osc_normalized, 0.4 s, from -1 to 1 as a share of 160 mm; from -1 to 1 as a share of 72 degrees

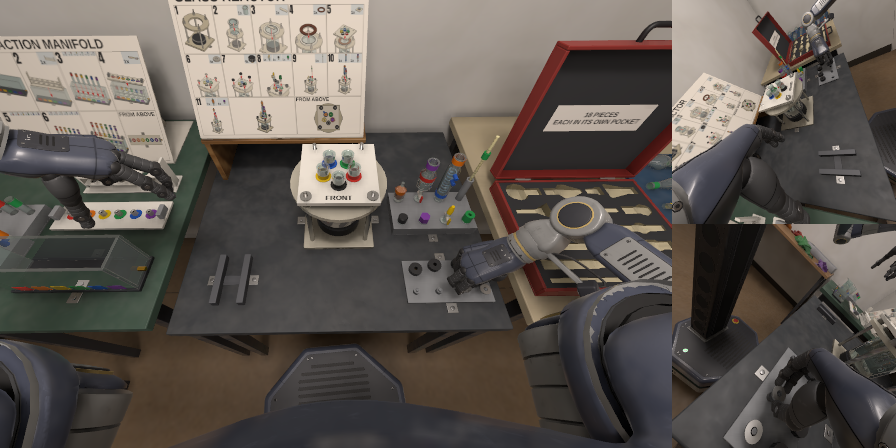R 273 -310 8, 0 0 -100, -10 99 0, 16, tips 15 30 124, 24 62 125, 6 60 125, -10 40 62, -21 39 56. L 368 294 244, 0 0 -100, -43 90 -1, 96, tips 15 11 123, 24 -105 124, 6 -105 125, -10 -40 66, -22 -39 59. Base. Camera 101 -6 570, 54 -4 -84, -8 -100 0

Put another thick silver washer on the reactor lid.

[0.285, 0.155, 0.457, 0.000, 0.000, 0.000, 0.98, 0.000, 0.023, -0.005, -0.006, -0.005, 0.000, 0.001, -0.015, 0.000, 0.001, -0.001, -0.015, 0.001, 0.004, -0.017, 0.000, 0.000, 0.000, 0.000, 0.000, 0.000, -1.00, 0.000, 0.000, 0.000, 0.000, 0.000, 0.000, 0.000, 0.000, 0.000, 0.000, 0.000, 0.000, 0.000, 0.000, 0.000, 0.000, 0.000, 0.000]
